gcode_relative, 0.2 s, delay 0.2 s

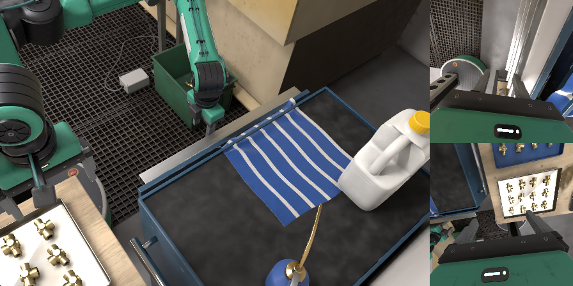R 574 75 396, 0 0 -100, 0 -100 0, 110. L 411 517 65, -1 0 -100, 100 0 -1, 51. Camera 924 59 952, -41 41 -81, 61 78 9

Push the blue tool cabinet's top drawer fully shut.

T2 G91 G1 X8.6 Y0.0 Z0.2 A0.0 B0.0 C0.0 S51.9
